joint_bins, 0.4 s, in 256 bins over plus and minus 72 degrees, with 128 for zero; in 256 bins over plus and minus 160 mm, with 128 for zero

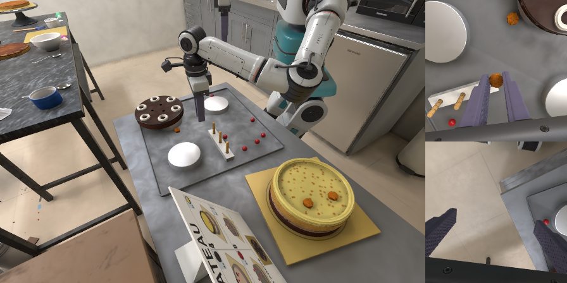R joints 95 16 -79 105 -82 100 -90, 373 -15 218, 0 0 -100, 0 100 0, 128. L joints 41 62 -31 98 -110 105 42, 444 415 96, 1 -1 -100, 34 -94 1, 21. Torso joints 355. Base. Camera 332 985 545, 9 -70 -71, -100 -8 -5

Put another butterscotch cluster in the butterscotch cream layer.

128 128 128 128 128 128 128 255 135 131 122 128 133 128 129 33 127 128 128 128
